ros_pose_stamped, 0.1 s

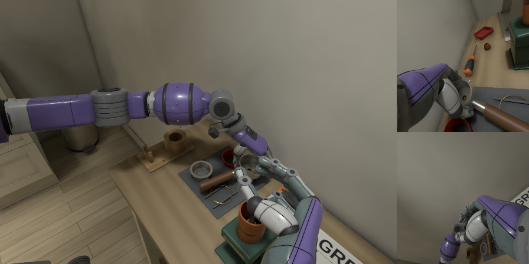R 518 -243 369, -1 100 0, 98 1 -18, 23, tips 15 27 125, 24 66 125, 7 66 125, -10 40 66. L 707 -38 62, -4 -3 -100, -70 71 1, 64, tips 15 -10 125, 21 -88 125, 4 -90 125, -13 -85 122. Base. Camera 346 -409 646, 34 67 -66, 89 -46 -1
right_pose: {position: {x: 0.5184, y: -0.2432, z: 0.3694}, orientation: {x: -0.541, y: -0.455, z: -0.451, w: 0.544}}
right_gripper: {position: 0.0232}
right_thumb: {thumb_x: 0.0149, thumb_y: 0.0275, thumb_z: 0.1247}
right_index: {index_x: 0.0236, index_y: 0.0656, index_z: 0.1253}
right_middle: {middle_x: 0.0068, middle_y: 0.0657, middle_z: 0.1249}
right_ring: {ring_x: -0.0098, ring_y: 0.0403, ring_z: 0.0658}
left_pose: {position: {x: 0.7065, y: -0.0379, z: 0.0616}, orientation: {x: 0.381, y: -0.924, z: 0.005, w: 0.024}}
left_gripper: {position: 0.0640}
left_thumb: {thumb_x: 0.0152, thumb_y: -0.0103, thumb_z: 0.1245}
left_index: {index_x: 0.0207, index_y: -0.0883, index_z: 0.1254}
left_middle: {middle_x: 0.0037, middle_y: -0.0903, middle_z: 0.1250}
left_ring: {ring_x: -0.0129, ring_y: -0.0847, ring_z: 0.1215}
base: {forward: 0.0000, left: 0.0000, turn_left: 0.000}

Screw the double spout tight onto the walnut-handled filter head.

right_pose: {position: {x: 0.5185, y: -0.2271, z: 0.3695}, orientation: {x: -0.561, y: -0.426, z: -0.426, w: 0.568}}
right_gripper: {position: 0.0226}
right_thumb: {thumb_x: 0.0150, thumb_y: 0.0275, thumb_z: 0.1247}
right_index: {index_x: 0.0235, index_y: 0.0659, index_z: 0.1252}
right_middle: {middle_x: 0.0068, middle_y: 0.0659, middle_z: 0.1249}
right_ring: {ring_x: -0.0099, ring_y: 0.0398, ring_z: 0.0663}
left_pose: {position: {x: 0.7061, y: -0.0365, z: 0.0926}, orientation: {x: 0.381, y: -0.924, z: 0.004, w: 0.025}}
left_gripper: {position: 0.0491}
left_thumb: {thumb_x: 0.0183, thumb_y: -0.0601, thumb_z: 0.1078}
left_index: {index_x: 0.0190, index_y: -0.0586, index_z: 0.1208}
left_middle: {middle_x: 0.0055, middle_y: -0.0729, middle_z: 0.1223}
left_ring: {ring_x: -0.0123, ring_y: -0.0788, ring_z: 0.1211}
base: {forward: 0.0000, left: 0.0001, turn_left: 0.000}
